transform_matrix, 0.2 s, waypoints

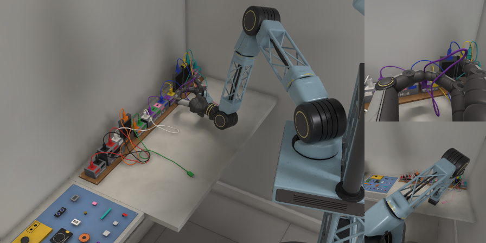R 680 -461 942, 88 -48 7, -48 -88 -4, 0, tips 0 -12 159, 30 93 177, 0 7 162, -30 92 177. Base. Camera 122 1434 2290, 22 -76 -61, -96 -27 -2
matrix: -0.083 -0.476 0.875 0.680 0.001 -0.878 -0.478 -0.461 0.997 -0.039 0.073 0.942; gripper: 0.000; thumb: 0.000 -0.012 0.159; index: 0.030 0.093 0.177; middle: 0.000 0.007 0.162; ring: -0.030 0.092 0.177
base: 0.000 0.000 0.000

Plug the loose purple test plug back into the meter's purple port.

matrix: -0.091 -0.491 0.866 0.689 0.000 -0.870 -0.493 -0.467 0.996 -0.045 0.079 0.941; thumb: 0.000 -0.003 0.153; middle: 0.000 -0.007 0.153; ring: -0.030 0.094 0.177
